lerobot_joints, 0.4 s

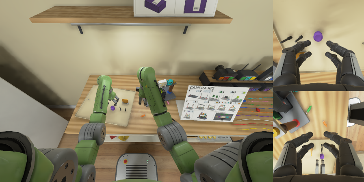R joints -20 -11 80 47 112 157 -38, 484 -50 1026, 0 0 -100, -98 18 0, 28, tips 18 -22 147, 18 22 147, -18 22 146, -18 -22 147. L joints 1 -7 67 42 45 -128 -61, 530 206 923, 0 0 -100, 27 96 0, 42, tips 19 29 147, 18 -29 147, -18 -29 146, -18 29 147. Torso joints 781. Base. Head 0 52. Camera 109 1 1621, 61 0 -79, 0 -100 0
{"right_j1.pos": -20.2, "right_j2.pos": -11.0, "right_j3.pos": 80.0, "right_j4.pos": 47.3, "right_j5.pos": 112.0, "right_j6.pos": 157.1, "right_j7.pos": -37.5, "right_grip.pos": 23, "right_thumb_x.pos": 18.3, "right_thumb_y.pos": -22.2, "right_thumb_z.pos": 146.7, "right_index_x.pos": 18.4, "right_index_y.pos": 22.2, "right_index_z.pos": 146.9, "right_middle_x.pos": -18.4, "right_middle_y.pos": 21.7, "right_middle_z.pos": 146.4, "right_ring_x.pos": -18.4, "right_ring_y.pos": -21.6, "right_ring_z.pos": 146.6, "left_j1.pos": 0.9, "left_j2.pos": -7.5, "left_j3.pos": 67.4, "left_j4.pos": 42.2, "left_j5.pos": 45.2, "left_j6.pos": -127.5, "left_j7.pos": -61.1, "left_grip.pos": 33, "left_thumb_x.pos": 18.6, "left_thumb_y.pos": 28.7, "left_thumb_z.pos": 146.9, "left_index_x.pos": 18.4, "left_index_y.pos": -28.8, "left_index_z.pos": 146.7, "left_middle_x.pos": -18.4, "left_middle_y.pos": -28.6, "left_middle_z.pos": 146.4, "left_ring_x.pos": -18.4, "left_ring_y.pos": 28.8, "left_ring_z.pos": 147.0, "t1.pos": 780.9, "forward.pos": 0.0, "left.pos": 0.0, "turn_left.pos": 0.0, "pan.pos": 0.0, "tilt.pos": 52.1}

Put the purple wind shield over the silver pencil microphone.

{"right_j1.pos": -20.2, "right_j2.pos": -11.0, "right_j3.pos": 79.9, "right_j4.pos": 47.4, "right_j5.pos": 112.0, "right_j6.pos": 157.1, "right_j7.pos": -37.5, "right_grip.pos": 22, "right_thumb_x.pos": 18.3, "right_thumb_y.pos": -22.2, "right_thumb_z.pos": 146.7, "right_index_x.pos": 18.4, "right_index_y.pos": 22.1, "right_index_z.pos": 147.0, "right_middle_x.pos": -18.4, "right_middle_y.pos": 21.5, "right_middle_z.pos": 146.5, "right_ring_x.pos": -18.4, "right_ring_y.pos": -21.5, "right_ring_z.pos": 146.7, "left_j1.pos": 0.6, "left_j2.pos": -8.2, "left_j3.pos": 67.1, "left_j4.pos": 42.6, "left_j5.pos": 44.8, "left_j6.pos": -126.6, "left_j7.pos": -60.6, "left_grip.pos": 33, "left_thumb_x.pos": 18.6, "left_thumb_y.pos": 28.8, "left_thumb_z.pos": 146.9, "left_index_x.pos": 18.4, "left_index_y.pos": -29.0, "left_index_z.pos": 146.6, "left_middle_x.pos": -18.4, "left_middle_y.pos": -28.4, "left_middle_z.pos": 147.2, "left_ring_x.pos": -18.4, "left_ring_y.pos": 29.0, "left_ring_z.pos": 147.0, "t1.pos": 780.9, "forward.pos": 0.1, "left.pos": -0.1, "turn_left.pos": 0.0, "pan.pos": 0.1, "tilt.pos": 52.1}
